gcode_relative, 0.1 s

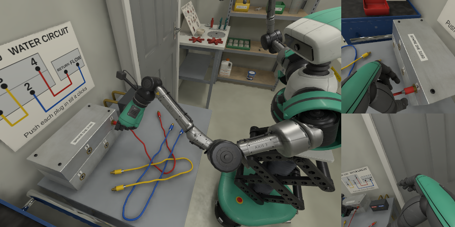R 446 -248 471, 24 82 -52, 97 -16 18, 96, tips 15 -12 123, 21 106 124, 4 106 125, -13 107 122, -28 104 102. L 708 377 121, 62 -16 -77, 9 -96 27, 22, tips 15 -21 124, 15 -73 125, 6 -43 74, -10 -40 63, -21 -39 59. Base. Camera 325 718 603, 31 -66 -68, -91 -41 -1

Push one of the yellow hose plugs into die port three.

T2 G91 G1 X-11.8 Y9.9 Z4.9 A1.1 B-0.2 C2.0 S20.0
T2 M100 (ring) 0.1 0.3 1.2
